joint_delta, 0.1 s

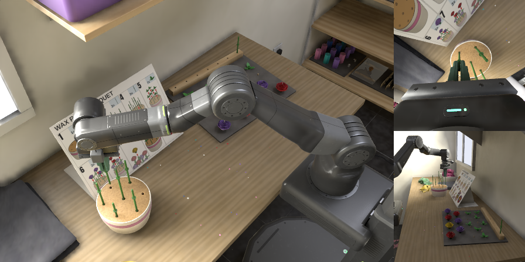R joints -51 63 34 0 83 93, 558 515 1027, 0 0 -100, -67 -74 0, 5. Torso joints 525. Base. Camera -121 824 1988, 45 -47 -76, -72 -69 0

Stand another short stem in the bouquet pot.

R497500508500492503499 B500500500
